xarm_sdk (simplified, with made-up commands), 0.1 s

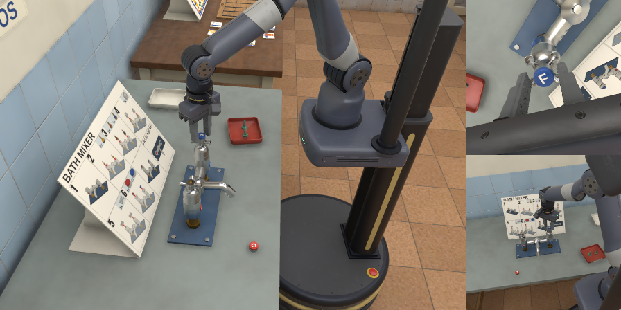R 495 209 1010, 0 0 -100, 69 73 0, 36. Base. Camera 430 1111 1732, -2 -75 -66, -100 1 2
arm.set_servo_cartesian([494.6, 208.6, 1009.7, -179.9, -0.1, 136.7])
arm.set_gripper_position(276)
base.move(0.0, 0.0, 0.0)

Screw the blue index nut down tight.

arm.set_servo_cartesian([494.4, 209.1, 1009.0, -179.9, -0.1, 164.2])
